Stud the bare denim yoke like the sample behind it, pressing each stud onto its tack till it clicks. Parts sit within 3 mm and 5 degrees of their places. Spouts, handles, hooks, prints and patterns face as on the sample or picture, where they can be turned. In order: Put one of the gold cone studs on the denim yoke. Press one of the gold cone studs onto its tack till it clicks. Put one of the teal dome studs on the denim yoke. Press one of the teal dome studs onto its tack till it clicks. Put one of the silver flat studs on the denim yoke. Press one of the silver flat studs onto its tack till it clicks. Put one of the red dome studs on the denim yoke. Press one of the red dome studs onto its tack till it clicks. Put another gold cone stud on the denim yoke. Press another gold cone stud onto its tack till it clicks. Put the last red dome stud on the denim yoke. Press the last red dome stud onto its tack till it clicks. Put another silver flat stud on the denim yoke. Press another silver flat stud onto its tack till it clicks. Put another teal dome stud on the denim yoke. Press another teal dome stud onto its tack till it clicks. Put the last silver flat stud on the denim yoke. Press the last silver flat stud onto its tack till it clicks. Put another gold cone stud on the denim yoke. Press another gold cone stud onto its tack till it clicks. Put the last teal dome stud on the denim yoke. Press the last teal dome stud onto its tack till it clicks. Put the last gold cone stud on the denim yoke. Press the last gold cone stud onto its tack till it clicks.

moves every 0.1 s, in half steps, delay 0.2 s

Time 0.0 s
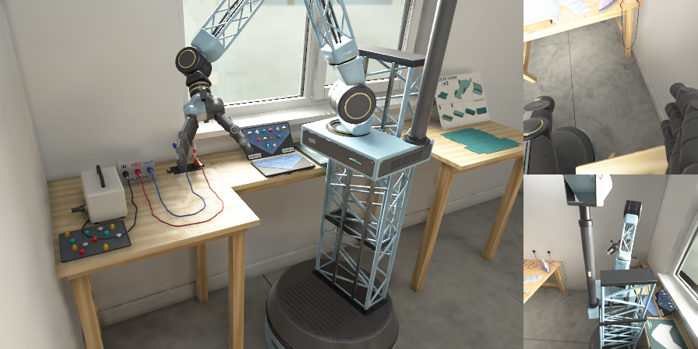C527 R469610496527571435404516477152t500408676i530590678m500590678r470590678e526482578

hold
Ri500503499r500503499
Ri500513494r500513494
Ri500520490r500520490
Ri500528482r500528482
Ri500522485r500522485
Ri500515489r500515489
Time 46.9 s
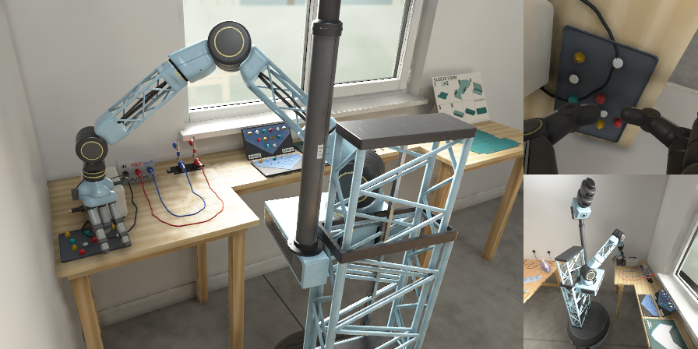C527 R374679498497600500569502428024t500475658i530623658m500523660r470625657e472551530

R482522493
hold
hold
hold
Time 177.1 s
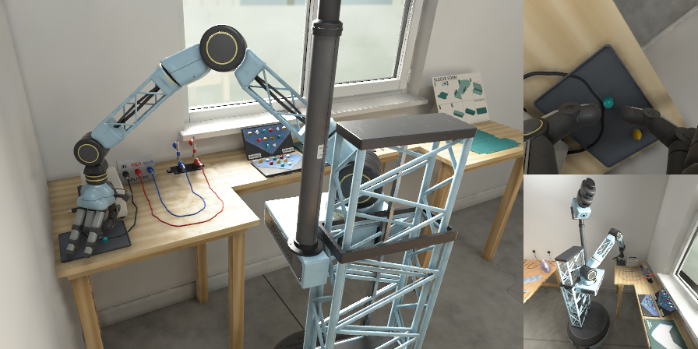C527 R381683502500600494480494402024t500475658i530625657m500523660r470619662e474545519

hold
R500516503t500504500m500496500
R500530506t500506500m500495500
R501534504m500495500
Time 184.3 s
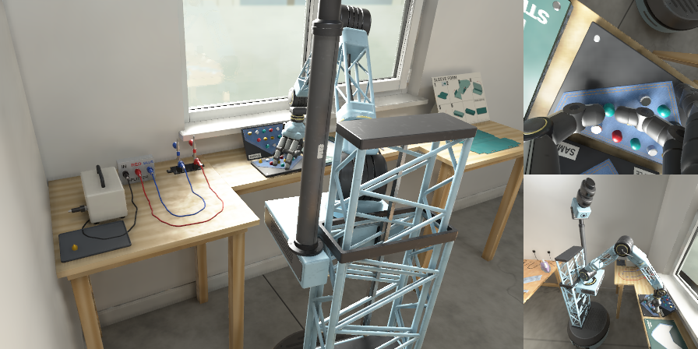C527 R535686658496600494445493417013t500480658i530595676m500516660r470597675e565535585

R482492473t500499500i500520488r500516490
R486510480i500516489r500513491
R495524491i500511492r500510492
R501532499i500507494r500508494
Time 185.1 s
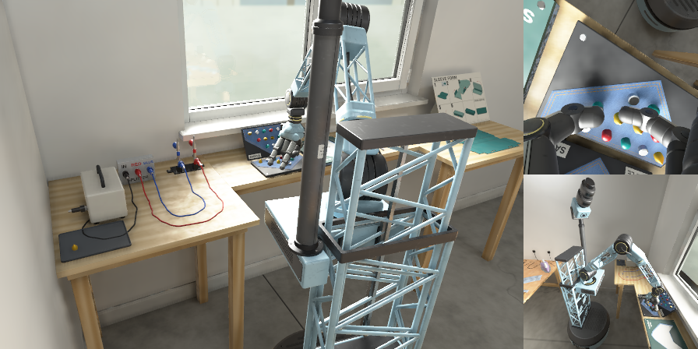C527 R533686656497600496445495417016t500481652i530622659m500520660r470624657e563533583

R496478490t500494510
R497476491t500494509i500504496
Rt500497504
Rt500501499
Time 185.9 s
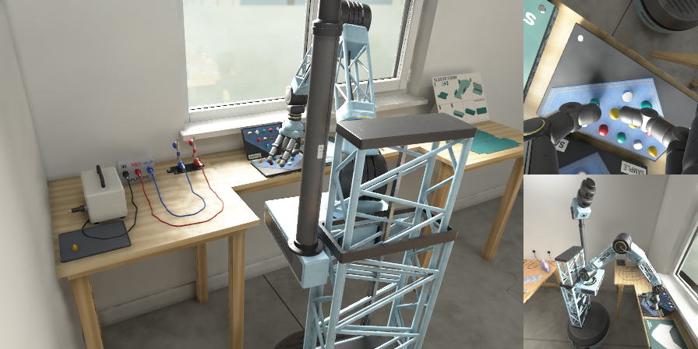C527 R533683654496600494445493417021t500476659i530622659m500520660r470625657e564531581

R482474476507498502500
R467478451513496502500e477458447
R449486427520492503500
R438492413528490503500
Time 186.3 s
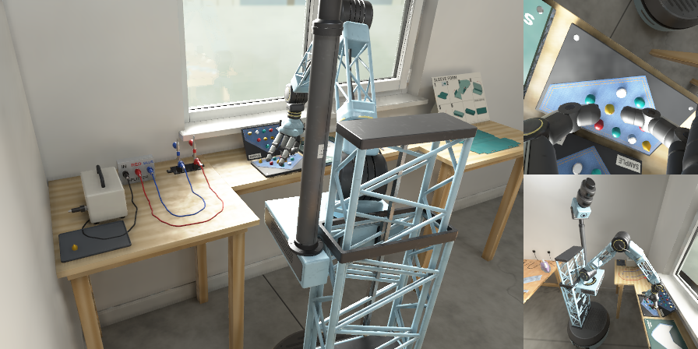C527 R529679650495600499446496416025t500475658i530622659m500523660r470624657e563527575

R433494404532486505500
R428496400528484506500
R428500402518484505500
R430502404510486502500
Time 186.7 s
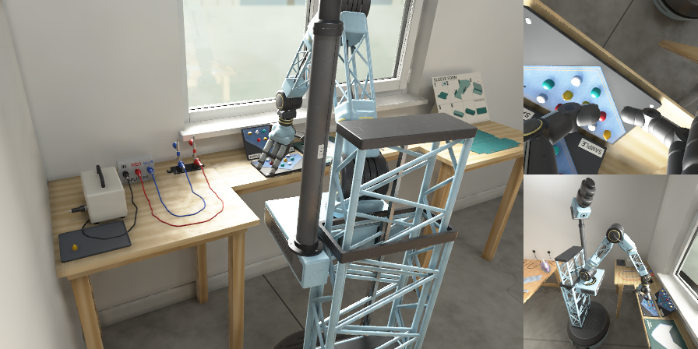C527 R516678632491598518453512412025t500475658i530622659m500523660r470625657e554516559

R427500407503484500500
R424500407499484501500
R425500411496484501500
R422502411496484501500
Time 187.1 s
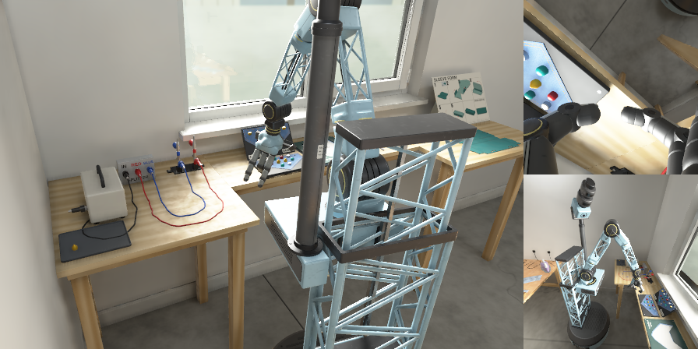C527 R502678613488597522463516409025t500475658i530622659m500523660r470625657e546512548

R420502411496484501500
R420500414496484501500
R420500414496484501500
R418500415497484503500
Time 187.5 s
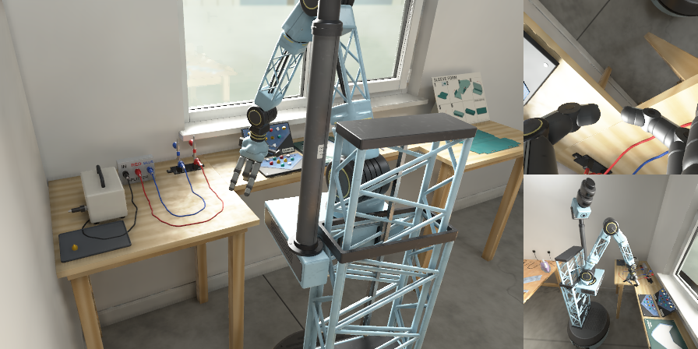C527 R486678595486597518473514405025t500475658i530622659m500523660r470625657e539511542

R418500415497484503500
R418500415497484503500
R417500416497484503500
R417502416497484503500
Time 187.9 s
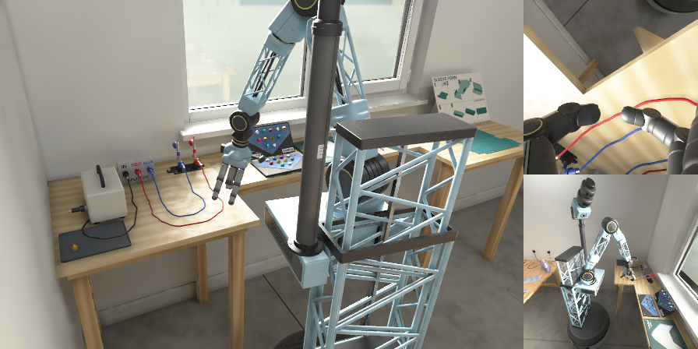C527 R470678578483597515483512402025t500475658i530622659m500523660r470625657e532511536

R415500418499484504500
R415500418499484504500
R414500416499484504500
R415502418500484506500
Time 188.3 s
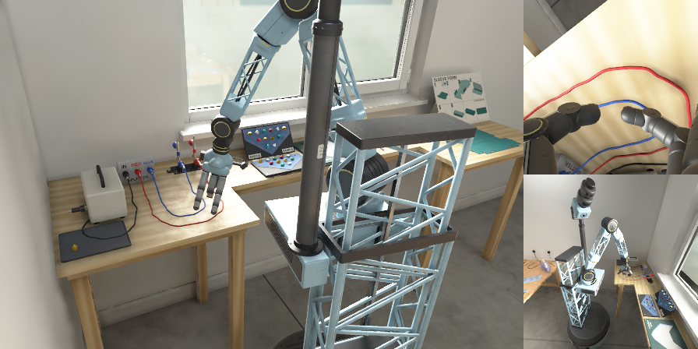C527 R455678563480597513492511401025t500475658i530622659m500523660r470625657e526512532

R414500419500484506500e457512469
R414500419498482507500e458512471
R414500419498482507500e458514474
R414500422498484507500
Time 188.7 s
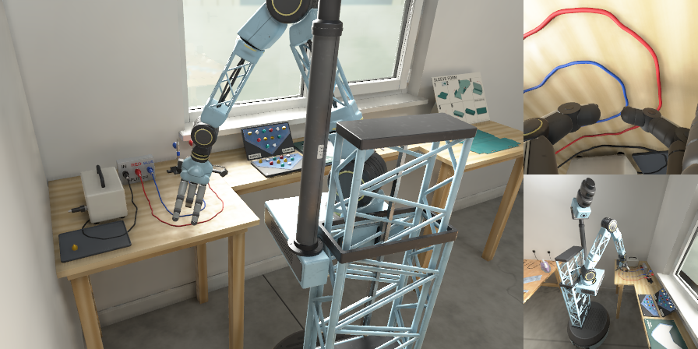C527 R435678544476597509505511401025t500475658i530622659m500523660r470625657e515515525

R414500422500484506500
R412500423501484507500
R411500422500484508500
R411500422498484507500
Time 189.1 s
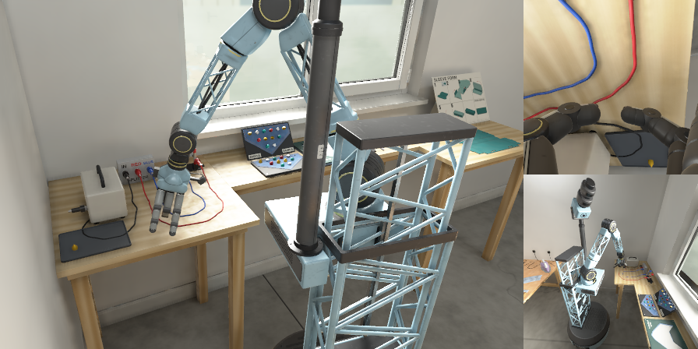C527 R418678529471596507515511402025t500475658i530622659m500523660r470625657e506518519

R411500428497484506500
R409500429494484503500
R405500430492484500500
R404502435486482494500
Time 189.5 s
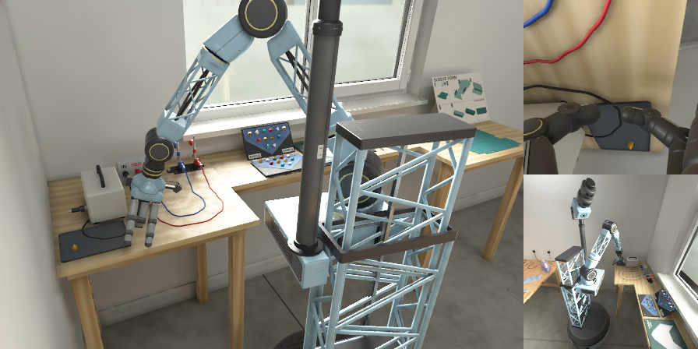C527 R400679513468595502526510404025t500475658i530622659m500523660r470625657e496524518

R401502440482482490500e437568561
R399502450480482485500
R399504453482482487500
R403508457485486487500
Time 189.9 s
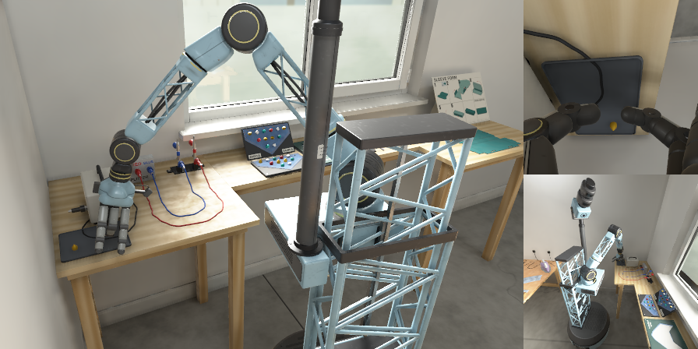C527 R382679502474596490536500407025t500475658i530622659m500523660r470625657e487533525

R420514463487490490500
R445522472
R471524487497498500500
R487512496
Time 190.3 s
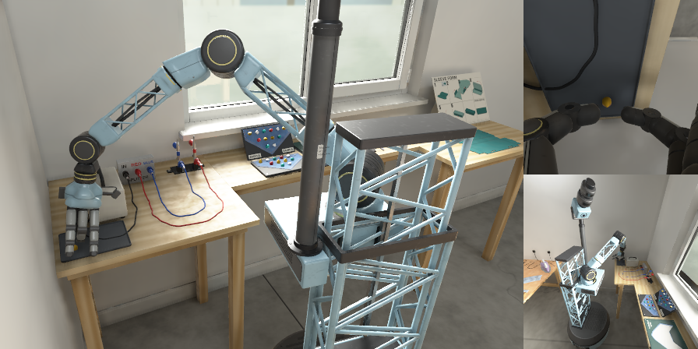C527 R364682493485597479544487411025t500475658i530622659m500523660r470625657e470554532

R497502500499500501500
hold
hold
R501514501t500503500i500503497m500498500
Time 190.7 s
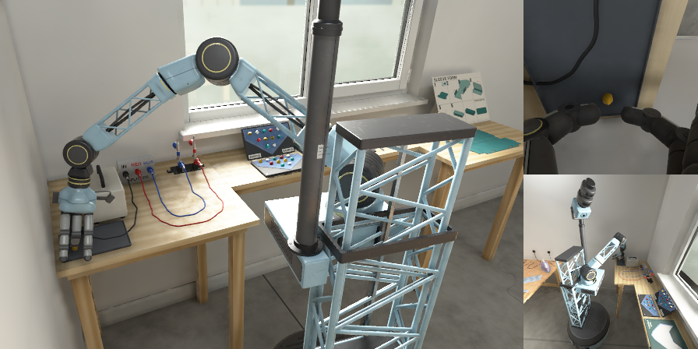C527 R362684492484596478544487411025t500475658i530622659m500523660r470625657e469556532

R501528501t500506500m500495500
R501534501m500495500
R501524501i500503497m500495500
R501512501t500503500m500495500
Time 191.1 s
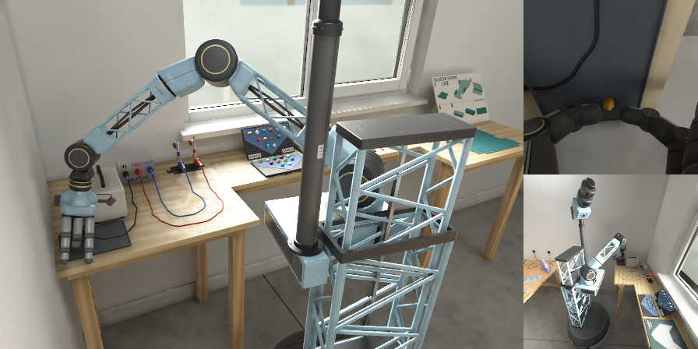C527 R362688492484596478544487411018t500479658i530621660m500520660r470625657e468558532

Rt500503500m500495500
Rt500503500m500495500
Rt500504500m500495500
Rt500504500m500495500
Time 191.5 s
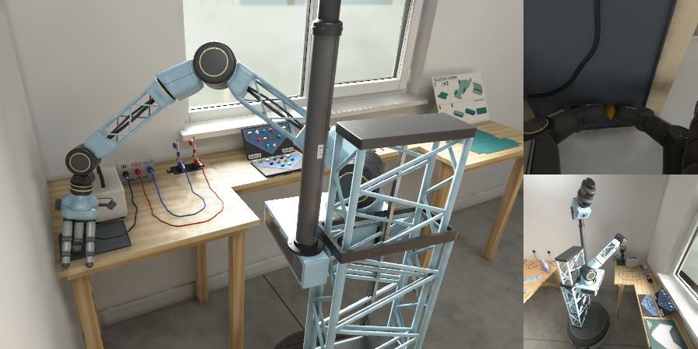C527 R362690492484596478544487411009t500482659i530621661m500514660r470625657e467559533

R500500500t500501498m500497498r500499501
Rt500502497i500501499m500494496r500495504
Rt500504496i500496503m500491494r500493506
R500498500i500493506m500492495r500492506
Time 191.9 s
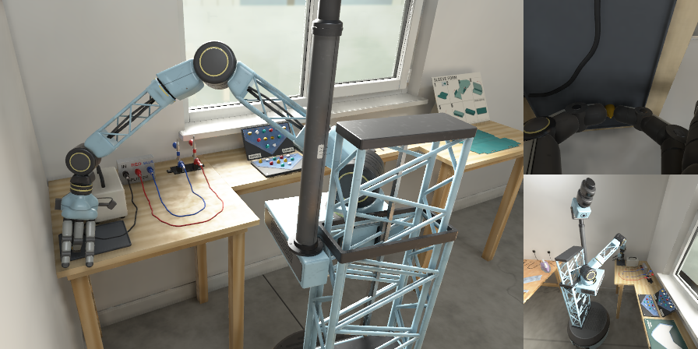C527 R362690492484596478544487411008t500482659i530620661m500514661r470623658e467559532

R501488501t500506497i500493506m500491495r500492506
R501474501i500495504r500492506
R515460507503502503500i500496503r500492505
R541454519504504504500i500497502r500492505
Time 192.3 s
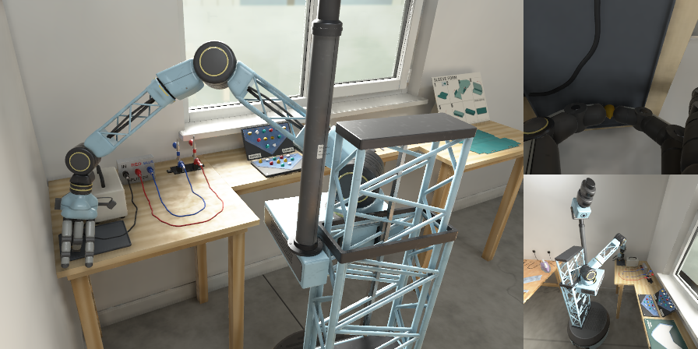C527 R362688492484596478544487411008t500482658i530613667m500513660r470615664e467559532

R570456532510506510500r500492505
R594466546514510514500i500498501r500492505e585406507
R605478551518514519500r500492504e589404495
R608486557518516519500i500498501r500492504
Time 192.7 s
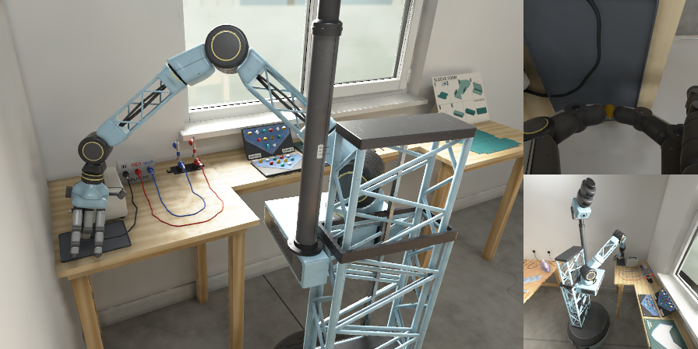C527 R374679498477596485541496409008t500482658i530608670m500513660r470604671e480543532

R605488560518516513500i500496502r500493504
R601492564515516507500
R595494573511516500500i500496502
R595496578506514497500i500495502
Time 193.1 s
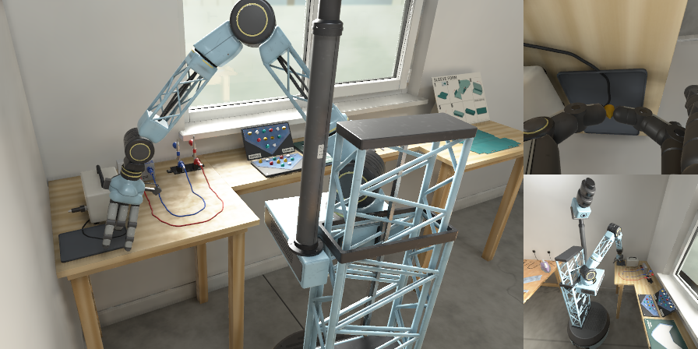C527 R395677511465594499530510405008t500482658i530604672m500513660r470596676e495526524

R593496580504514496500
R592496581503514494500i500495502
R588496579503514492500i500495502
R588498582503514492500
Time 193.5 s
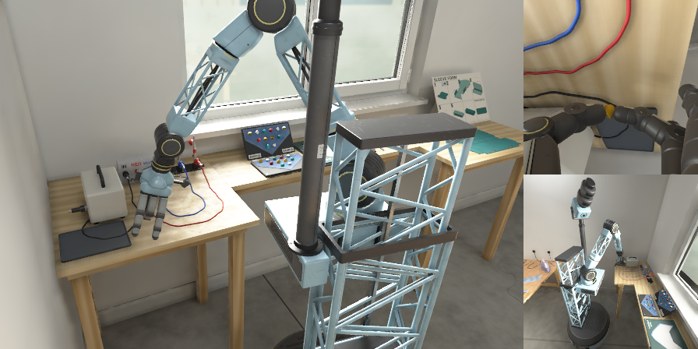C527 R413676527467594506521513403008t500482658i530599674m500513660r470595676e507518524

R587498585502514493500
R587498585502514493500
R586498586502514493500
R586500584502514493500
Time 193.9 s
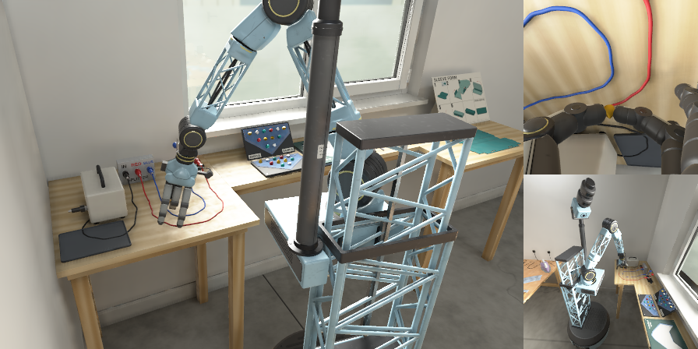C527 R431676544472595509512513402008t500482658i530595676m500513660r470595676e517515529

R586500584500514494500
R587500585500514494500
R585500588501514496500e541492516
R583498586503514494500e538492513
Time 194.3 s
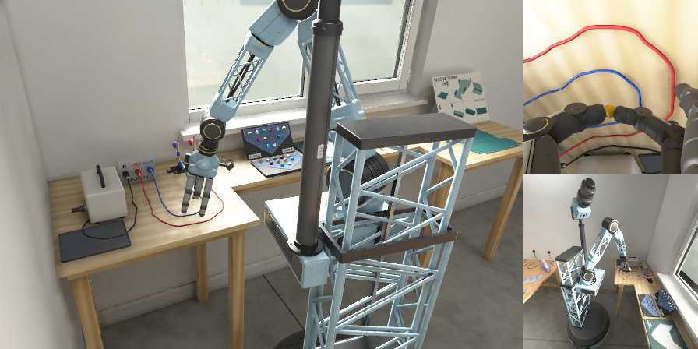C527 R449676561476596512503513401008t500482658i530595676m500513660r470595676e527512535

R583498586503514494500e538494516
R585500588504514496500
R587500588503514497500
R585498588503514497500
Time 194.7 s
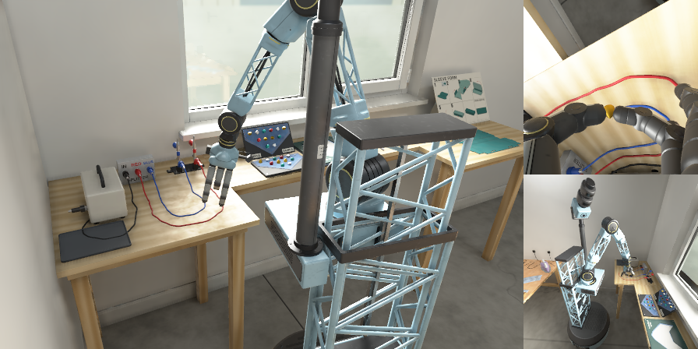C527 R465676579480597516494515401008t500482658i530595676m500513660r470595676e535511539

R585498591503514497500
R580500589504514499500
R580500589504514499500
R582498591503514497500
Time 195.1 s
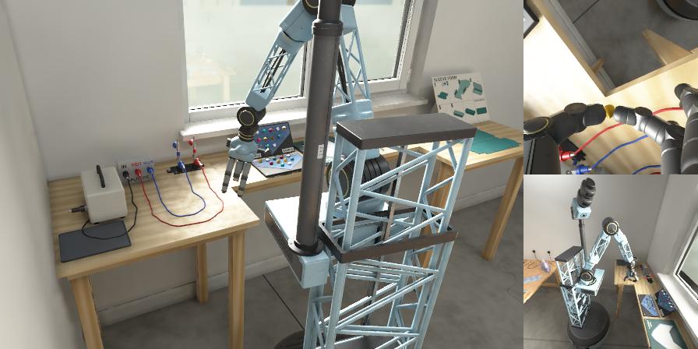C527 R482676596483597519485516402008t500482658i530595676m500513660r470595676e543511544

R582498591503514497500
R580498592501514499500
R575500586499512501500e546512539
R564500575494510503500e549514539
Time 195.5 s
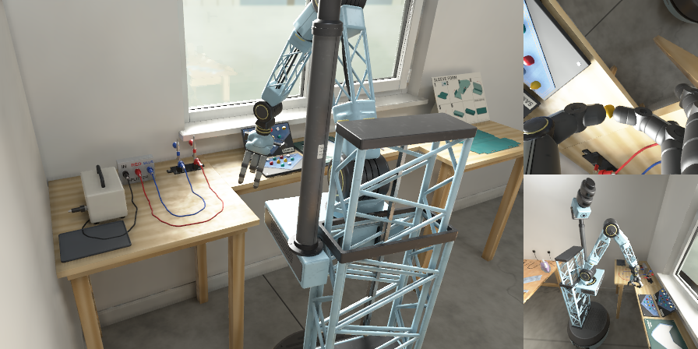C527 R498675615486597521476518405008t500482658i530595676m500513660r470595676e552513551

R551500565491508505500e550516541
R546498559490506507500
R543500556487506507500
R540500550486506508500
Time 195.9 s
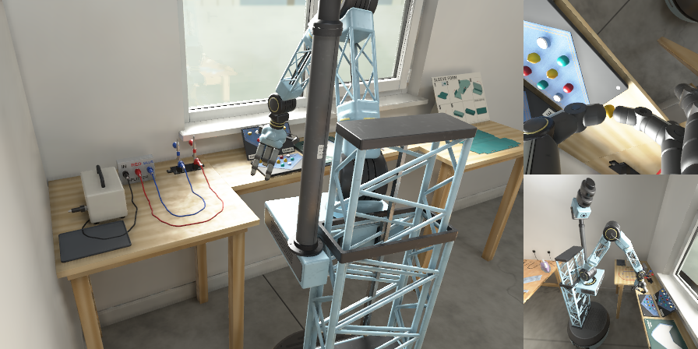C527 R509675628484597517470511405008t500482658i530595676m500513660r470595676e563516560

R536500549484504510500
R543498556483504511500
R557500576480504511500
R568500593480504511500
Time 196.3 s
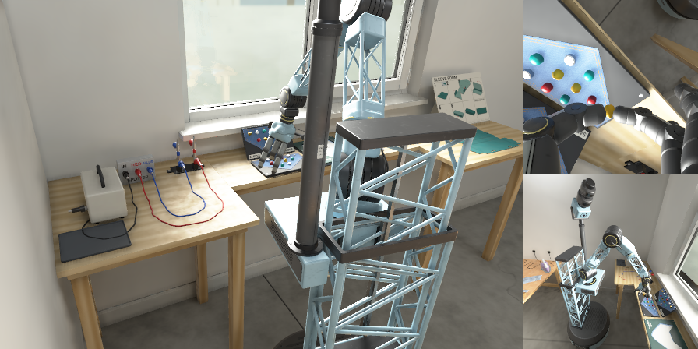C527 R517675639478597507467499406008t500482658i530595676m500513660r470595676e577522569

R573502602486502508500
R573502599
R565504590
R555510577
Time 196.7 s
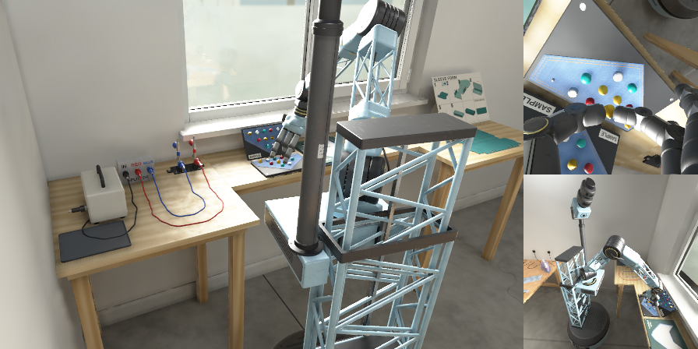C527 R529675655473596497466487407008t500482659i530595676m500513660r470595676e589531579

R540518556
R525520534
R508512514
R503506503
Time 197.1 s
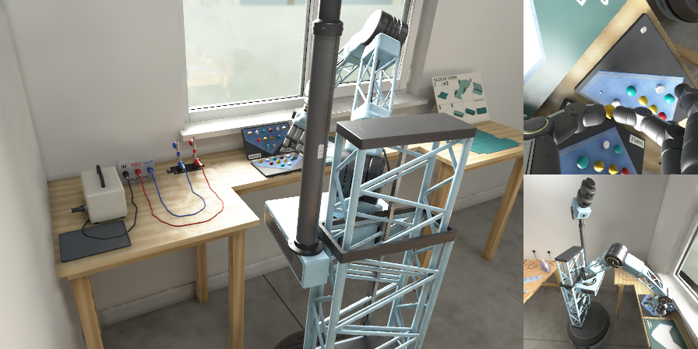C527 R539678670473596497466487407008t500482659i530595676m500513660r470595676e595541587

hold
hold
R499518501
R497534500
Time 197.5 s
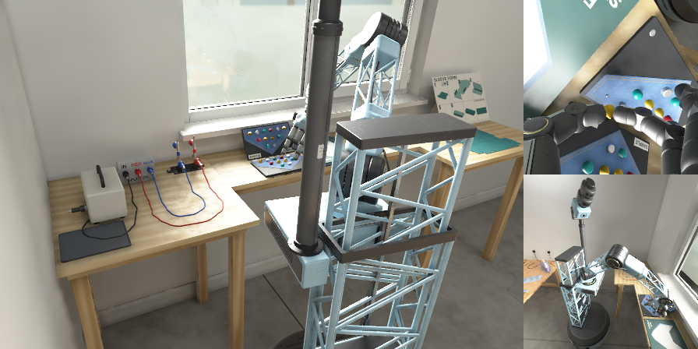C527 R540679670473596497466487407008t500482659i530595676m500513660r470595676e596542588

R499538501e493518518
R500524500
R500514500
R500512500
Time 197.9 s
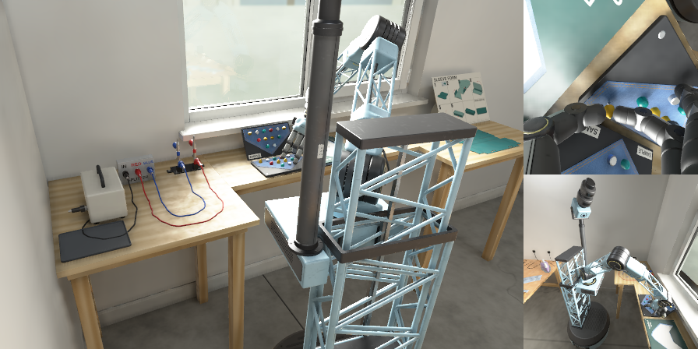C527 R540685671473596497465487407008t500482659i530595676m500513660r470595676e595545590

R500508500
hold
hold
Rt500504498m500493497
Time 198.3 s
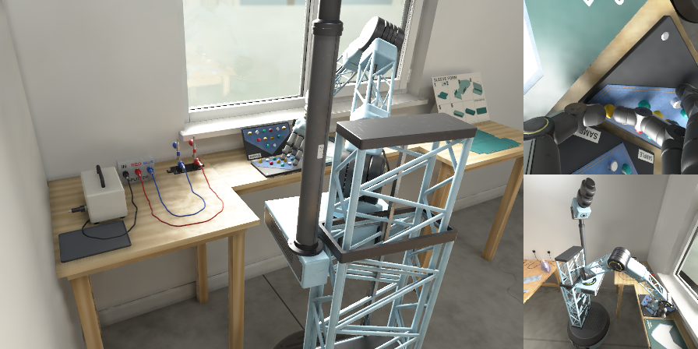C527 R540686671473596496465487407008t500482658i530596675m500513660r470595676e595546591

R499500499t500501499i500499500m500498499
Rt500499500i500500501m500501500
Ri500501500
R500500500t500498500i500500501m500502500
R499496499500500497500i500499500m500502500
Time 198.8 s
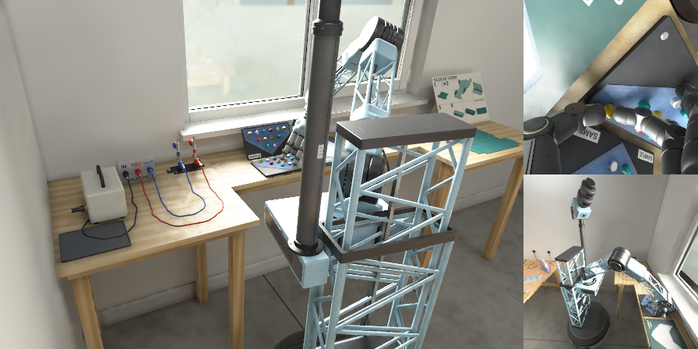C527 R540686670473596496465487407009t500482658i530597675m500513660r470595676e595546591

R496486496499500484500t500496500i500499500m500504500
R492476491498498472500t500495500i500509495m500506500r500510495
R483474483499496465500t500497500i500517490r500517491
R483484477498496466500i500517490r500522486
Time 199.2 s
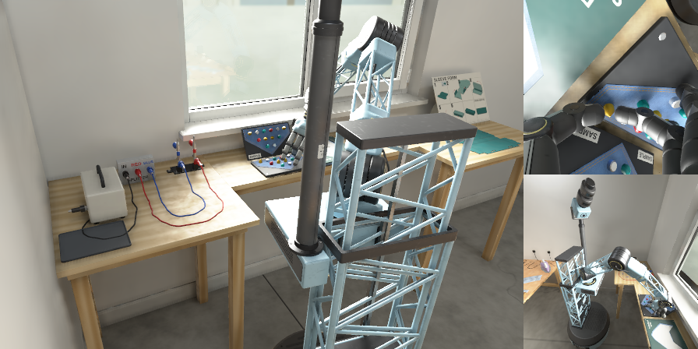C527 R540685670476597495465487407013t500480658i530596675m500516660r470595676e592544591

R489496480498498477500i500516489r500519487
R495502489i500512491r500511491
R500510494i500510492r500508493
R501516499
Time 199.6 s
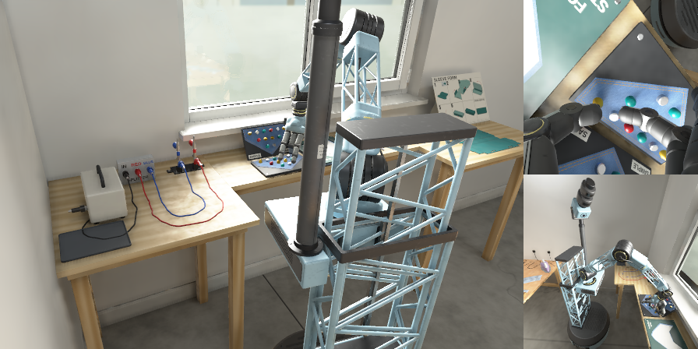C527 R537682666497600494465493406021t500477658i530616664m500521661r470618662e575539589

R499522501r500504497
R500524500
R499528499t500499502
R497530497
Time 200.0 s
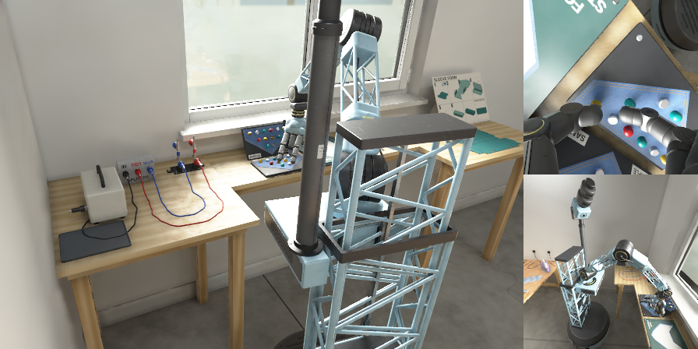C527 R538684666498600494465494406019t500478656i530624658m500521661r470624657e575540589

R497532494t500497505
R496526493
R496502490t500495508
R496478490t500494509
